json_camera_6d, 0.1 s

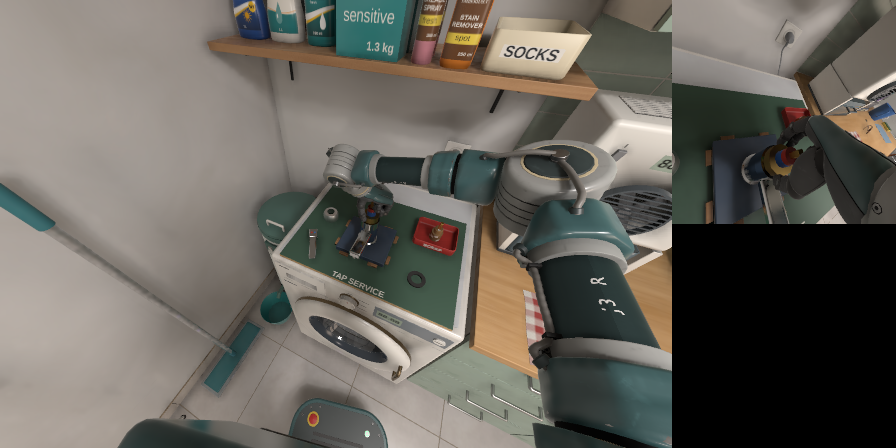R 104 -30 653, -1 67 74, 92 -29 27, 39, tips 9 19 124, 25 73 125, 7 74 125, -9 40 58, -21 40 53. Base. Head 12 48. Camera 602, 0 -66 -75
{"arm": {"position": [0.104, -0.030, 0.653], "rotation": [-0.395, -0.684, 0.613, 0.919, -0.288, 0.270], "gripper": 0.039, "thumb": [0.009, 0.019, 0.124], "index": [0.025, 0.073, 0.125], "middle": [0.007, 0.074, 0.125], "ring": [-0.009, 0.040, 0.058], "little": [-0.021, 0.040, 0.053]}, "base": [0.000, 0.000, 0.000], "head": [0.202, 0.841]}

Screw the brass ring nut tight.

{"arm": {"position": [0.104, -0.029, 0.653], "rotation": [0.074, -0.742, 0.667, 0.997, 0.057, -0.047], "gripper": 0.025, "thumb": [0.019, 0.029, 0.123], "index": [0.022, 0.068, 0.124], "middle": [0.006, 0.069, 0.124], "ring": [-0.010, 0.041, 0.057], "little": [-0.021, 0.041, 0.051]}, "base": [0.000, 0.000, 0.000], "head": [0.202, 0.841]}
